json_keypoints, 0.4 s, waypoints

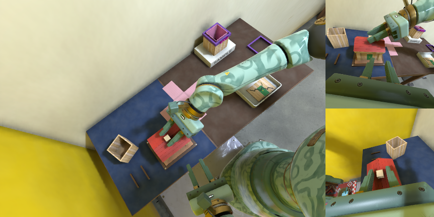R 433 246 123, 9 81 -57, 99 -12 0, 34. L 306 243 122, 83 -31 -46, -35 -93 -1, 31. Base. Camera 284 262 712, 37 -12 -92, -67 -72 -17
{"right": {"points": [422.0, 148.4, 191.7, 406.3, 249.3, 123.1, 460.0, 243.0, 122.9]}, "left": {"points": [206.4, 280.2, 177.3, 297.2, 219.1, 122.0, 315.2, 266.5, 122.4]}, "base": [0.0, 0.0, 0.000]}

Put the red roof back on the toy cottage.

{"right": {"points": [422.3, 146.1, 194.8, 396.0, 248.3, 126.4, 470.4, 239.6, 125.9]}, "left": {"points": [205.2, 279.8, 177.1, 293.9, 213.1, 121.8, 316.1, 271.7, 122.2]}, "base": [-0.1, 0.1, 0.000]}
